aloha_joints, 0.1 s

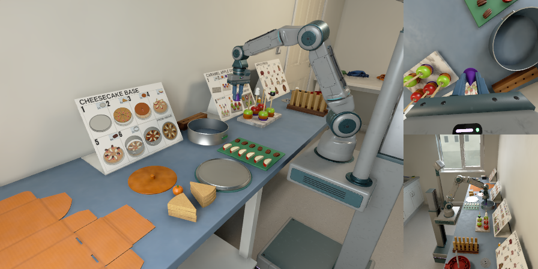R joints -31 24 -31 92 13 67 22, 566 67 180, 0 0 -100, 42 91 0, 22. Torso joints 481. Base. Camera -162 1148 544, 61 -68 -42, -73 -68 3
[-0.537, 0.423, -0.542, 1.609, 0.227, 1.176, 0.383, 0.20, 0.481, 0.000, 0.000, 0.000]

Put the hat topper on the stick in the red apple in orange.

[-0.435, 0.415, -0.557, 1.586, 0.222, 1.208, 0.275, 0.00, 0.481, 0.000, 0.000, 0.000]
